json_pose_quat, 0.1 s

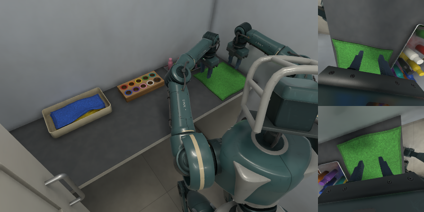R 615 -199 94, 5 -7 -100, -94 -35 -2, 44. L 570 -19 93, 5 -7 -100, 93 35 3, 44. Base. Camera -227 365 781, 66 -10 -75, -17 -99 -2
{"right": {"position": [0.615, -0.199, 0.094], "rotation": [0.013, 0.819, -0.572, 0.038], "gripper": 0.044}, "left": {"position": [0.570, -0.019, 0.093], "rotation": [0.042, 0.568, 0.822, -0.013], "gripper": 0.044}, "base": [0.000, 0.000, 0.000]}

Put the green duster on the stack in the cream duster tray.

{"right": {"position": [0.627, -0.215, 0.073], "rotation": [0.028, 0.834, -0.549, 0.043]}, "left": {"position": [0.566, -0.040, 0.073], "rotation": [0.046, 0.545, 0.836, -0.027]}}
